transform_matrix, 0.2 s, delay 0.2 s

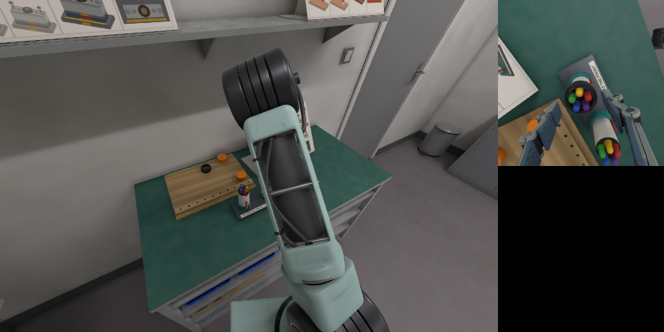R 550 8 155, 1 1 -100, -98 -22 -1, 69. Base. Camera 2 129 736, 72 -5 -69, -7 -100 0
matrix: 0.219 -0.976 0.008 0.550 -0.976 -0.219 0.010 0.008 -0.008 -0.010 -1.000 0.155; gripper: 0.069
base: 0.000 0.000 0.000

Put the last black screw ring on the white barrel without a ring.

matrix: 0.433 -0.901 0.033 0.575 -0.900 -0.434 -0.040 0.046 0.050 -0.012 -0.999 0.171
